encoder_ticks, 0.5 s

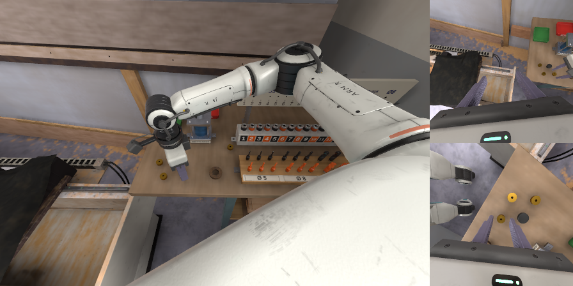R joints 92 20 -102 101 -91 78 -7, 417 -42 34, 0 0 -100, 100 -4 0, 46. L joints 105 71 -65 118 -86 98 38, 450 310 325, 49 -9 -87, -17 -99 1, 85. Torso joints 344. Base. Head -26 50. Camera 139 -34 489, 57 -29 -77, -45 -90 0
3092,2274,885,3192,1016,2939,1965,46,3238,2858,1308,3386,1073,3163,2479,85,344,0,0,2048,1747,2618

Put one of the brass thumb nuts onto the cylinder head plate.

3071,2269,871,3184,995,2921,1966,46,3238,2858,1308,3386,1073,3163,2479,85,344,0,0,2048,1747,2617
